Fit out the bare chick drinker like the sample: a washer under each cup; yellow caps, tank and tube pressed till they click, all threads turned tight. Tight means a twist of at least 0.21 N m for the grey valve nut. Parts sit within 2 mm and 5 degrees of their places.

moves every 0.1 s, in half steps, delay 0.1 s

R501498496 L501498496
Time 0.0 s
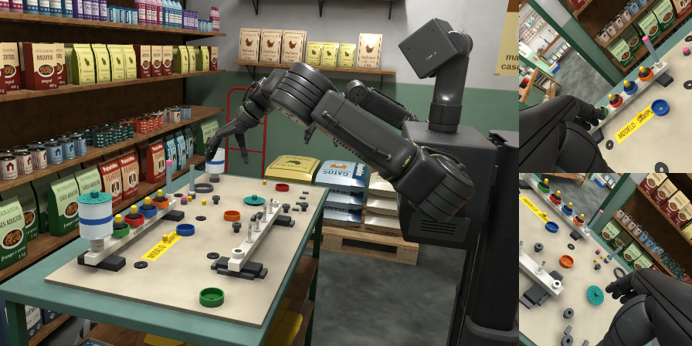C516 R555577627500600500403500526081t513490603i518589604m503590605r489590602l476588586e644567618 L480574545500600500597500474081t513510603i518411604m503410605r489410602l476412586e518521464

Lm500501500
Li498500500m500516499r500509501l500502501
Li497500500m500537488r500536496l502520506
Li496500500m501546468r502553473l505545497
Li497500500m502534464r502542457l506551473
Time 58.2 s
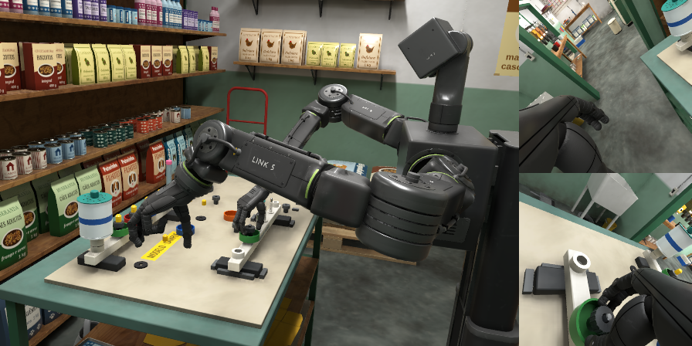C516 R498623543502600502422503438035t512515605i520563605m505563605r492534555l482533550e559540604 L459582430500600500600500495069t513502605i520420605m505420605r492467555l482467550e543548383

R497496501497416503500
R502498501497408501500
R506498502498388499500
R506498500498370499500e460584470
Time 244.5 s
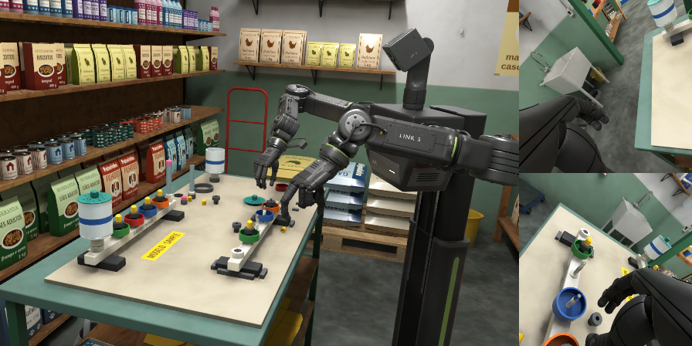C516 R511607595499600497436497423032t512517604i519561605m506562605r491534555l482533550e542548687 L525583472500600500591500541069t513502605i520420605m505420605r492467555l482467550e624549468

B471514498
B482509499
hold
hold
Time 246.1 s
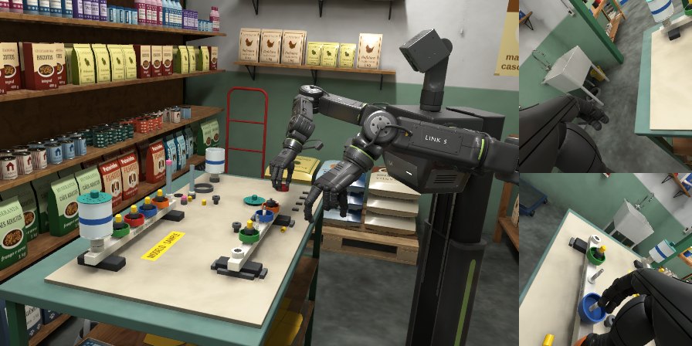C516 R522606593499600497436497423032t512517604i519561605m506562605r491534555l482533550e550548685 L536582469500600500591500541069t513502605i520420605m505420605r492467555l482467550e632549467

Rt500492501i499510502m499488493
Rt500482501i496520501m499477477
Rt500476499i495522498m499478468
Rt501481498i495516497m501490471
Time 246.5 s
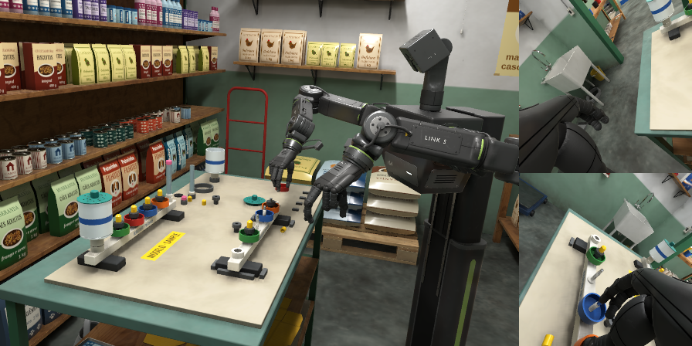C516 R522607593499600497436497423043t512504606i517577607m504542589r491534555l482533550e550548685 L536582469500600500591500541069t513502605i520420605m505420605r492467555l482467550e632549467

Rm501499482
Rm501500491
Rm500499495
Rt500503501i500499500m500499498
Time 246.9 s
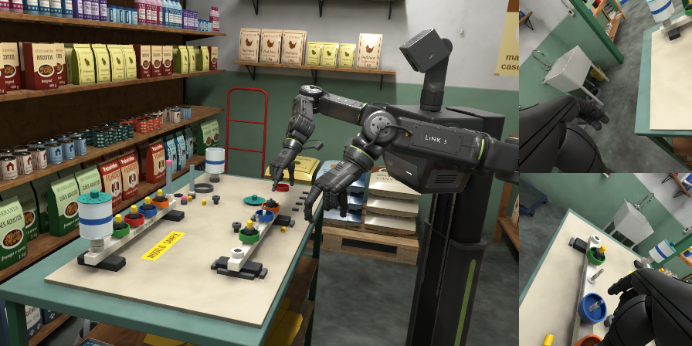C516 R522607593499600497436497423060t513490603i513589604m505537564r491534555l482533550e550548685 L536582469500600500591500541069t513502605i520420605m505420605r492467555l482467550e632549467

R504488500501498503500t500510501i500494501
R507472498506494507500t500515501i500489501
R513480494510488513500i499486501
R521506491515482517500t499509499i499486500
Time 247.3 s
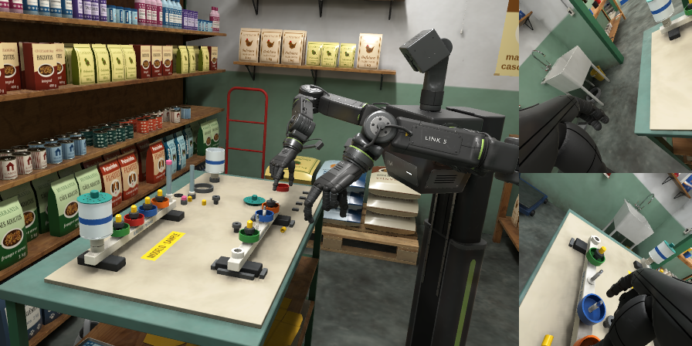C516 R522604593497600499437497422043t513502605i513580605m505536563r491534555l482533550e550546685 L536582469500600500591500541069t513502605i520420605m505420605r492467555l482467550e632549467

R521550491517476522500t500511500i500488500
R517588494520474525500t500506500i500490500
R512612496520472527500t500505500i500495500e474548467
R509616499519474529500i500497500
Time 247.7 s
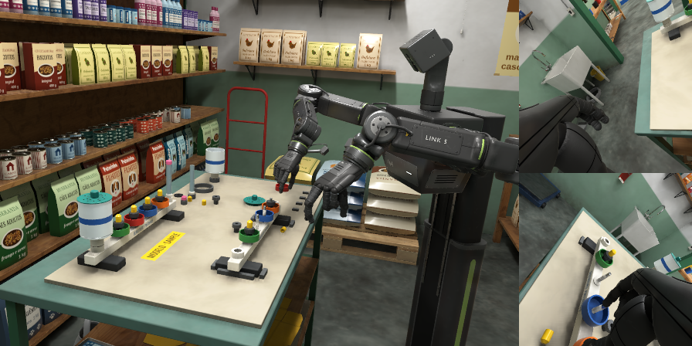C516 R525612591485599508448498415025t513512605i513564605m505536563r491534555l482533550e547550680 L536582469500600500591500541069t513502605i520420605m505420605r492467555l482467550e632549467

R507602498514476525500t500503500i500498500
R506580500512482520500t500501500i500497500
R506552502508488514500t501506499i501493499m500500498r500500499l500500499
Rt500501500i500499500m500500499r500500501l501500500
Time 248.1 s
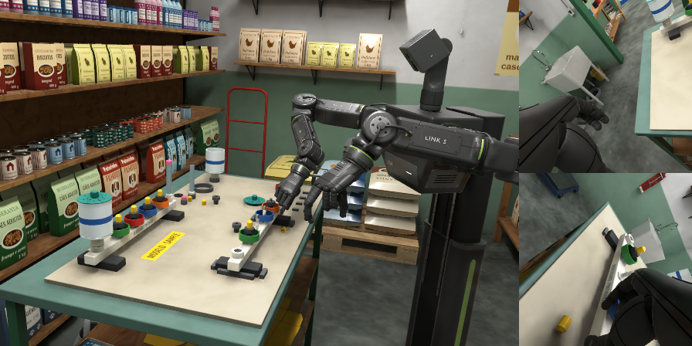C516 R525628591471595513459500409021t513515605i513561605m505536563r491534555l482533550e544558676 L536582469500600500591500541069t513502605i520420605m505420605r492467555l482467550e632549467

R504510501t500501500i500502500m500500501
Rm500500501r500500501l500500501
hold
hold
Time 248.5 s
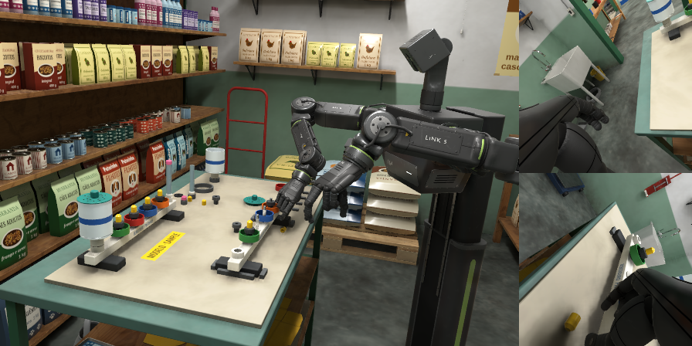C516 R525631591468594514461500408020t513517604i513562605m505536562r491534556l482533550e544559676 L536582469500600500591500541069t513502605i520420605m505420605r492467555l482467550e632549467

R501514503
R501528503
R501540503
R501542503498500499500
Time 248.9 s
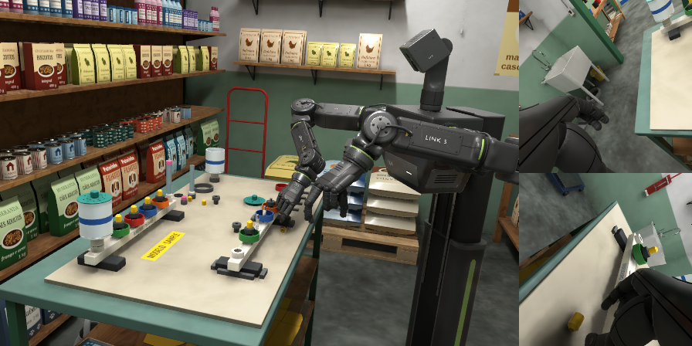C516 R525634591468594514461500408020t513517604i513562605m505536562r491534556l482533550e544562676 L536582469500600500591500541069t513502605i520420605m505420605r492467555l482467550e632549467

R501542503
R501538503e498522493
R501530503
R501520503
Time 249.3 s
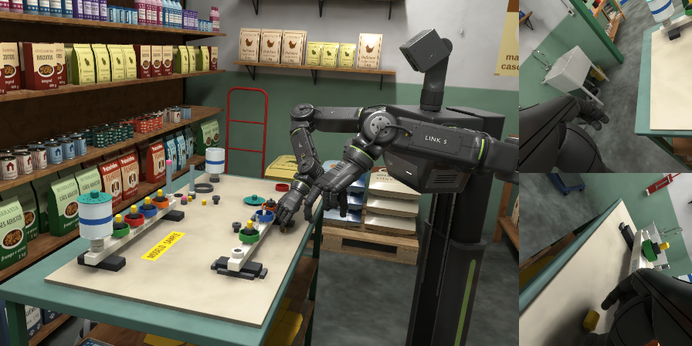C516 R525641591469594513461500408020t513517604i513562605m505536562r491534556l482533550e544566675 L536582469500600500591500541069t513502605i520420605m505420605r492467555l482467550e632549467

hold
hold
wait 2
Rt500505500i500496500
hold
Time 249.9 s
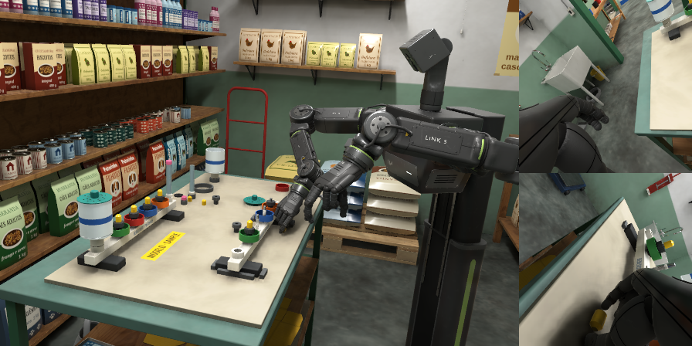C516 R525642591469594513461500408019t513517604i513562605m505536562r491534556l482533550e544567675 L536582469500600500591500541069t513502605i520420605m505420605r492467555l482467550e632549467

R501500503500502500500t500505500i500496500
Rt500504500i500496500
Rt500504500i500496500
R502498501i500496500
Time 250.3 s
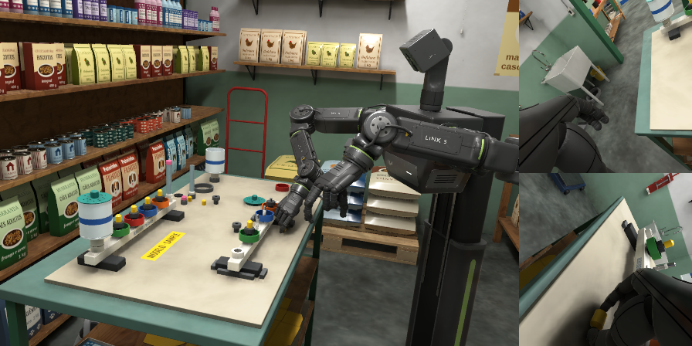C516 R525642591469594513460500408011t513523604i513557605m505536562r491534556l482533550e544567674 L536582469500600500591500541069t513502605i520420605m505420605r492467555l482467550e632549467

R502498501500502500500t500504500i500496500
Rt499504500i500496500
Rt500502499i500497499
Rt501507498i501493498m500500498r500500498l501500498
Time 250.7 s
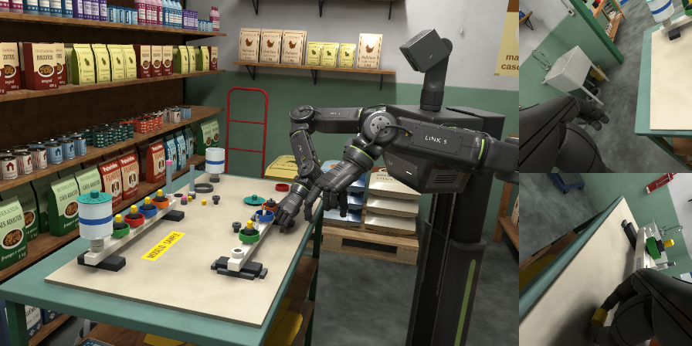C516 R525642591469594514459500409007t513526605i513554606m505536562r491534556l482533550e544567674 L536582469500600500591500541069t513502605i520420605m505420605r492467555l482467550e632549467

R501498503500502500500t501512496i502488496m500500497
Rt501513496i502488496r500500497l501500498
R501490503t501513496i502487496m500500497l501500498
R504480501r500500498l501500498
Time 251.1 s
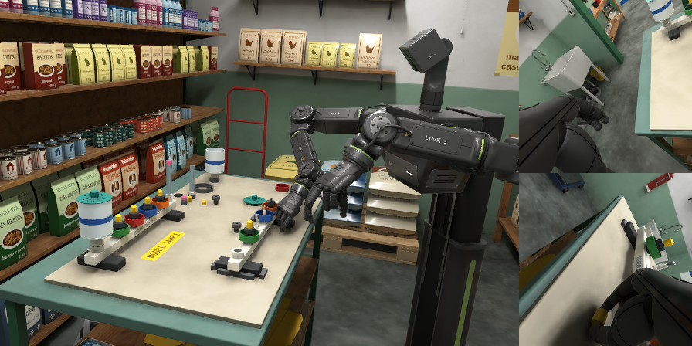C516 R525642591469594514459500409005t513527604i513552605m505536560r492534553l482533548e544567674 L536582469500600500591500541069t513502605i520420605m505420605r492467555l482467550e632549467

R502466501i501488496m500500497r500500498l500500498
R502458501r500500498l500500498
R501450503
R500442504m500500498r500500498l500501498
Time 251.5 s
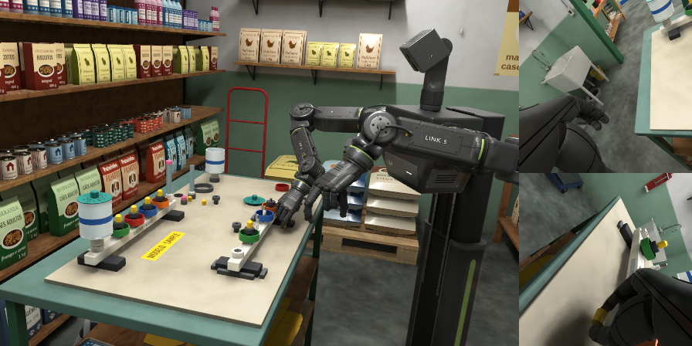C516 R525637591469594514458500409005t513526604i513552605m506537556r492534551l482533546e544563675 L536582469500600500591500541069t513502605i520420605m505420605r492467555l482467550e632549467

R500424504e505444510
R497404507
R492384510m500501498r500501498l500501499
R487372516500498500500
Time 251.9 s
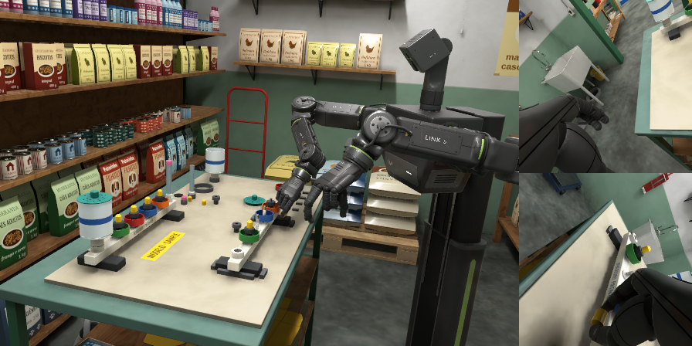C516 R524624592469594514458500409005t513526604i513552605m506537555r492534549l482534544e545554678 L536582469500600500591500541069t513502605i520420605m505420605r492467555l482467550e632549467

R473374530
R459386546e541434548
R440428567e543462555
R424476580e539492556
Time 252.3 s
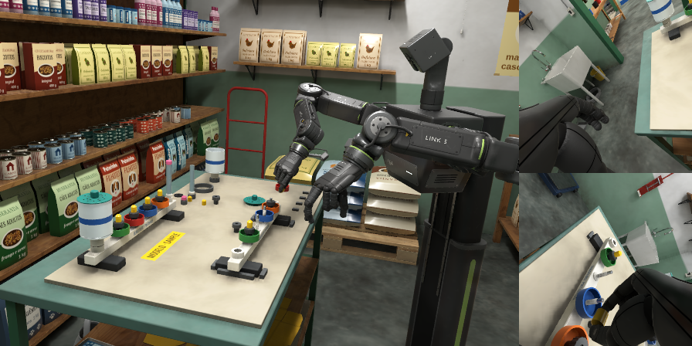C516 R520605596469594514459500409006t513526604i513552605m506538553r492535548l482534543e551543685 L536582469500600500591500541069t513502605i520420605m505420605r492467555l482467550e632549467

R419526587e530520550
R420562585e518538537
R426584581e511544528
R429594578501498503500e504542517
